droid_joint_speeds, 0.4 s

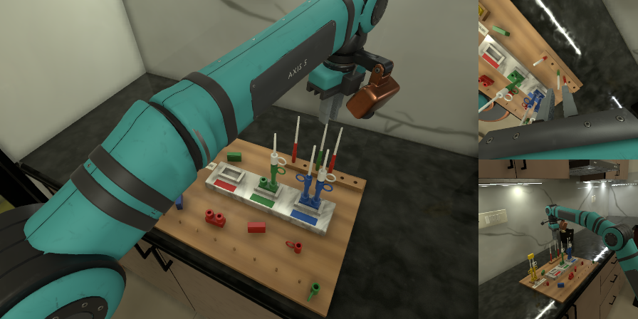R joints 31 27 57 0 95 104, 796 -444 207, 0 0 -100, 71 -71 0, 16. Camera 286 -381 587, 66 19 -72, 22 -97 -6

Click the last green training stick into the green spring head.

[0.00, 0.00, 0.00, -0.01, 0.00, -0.01, 0.86]
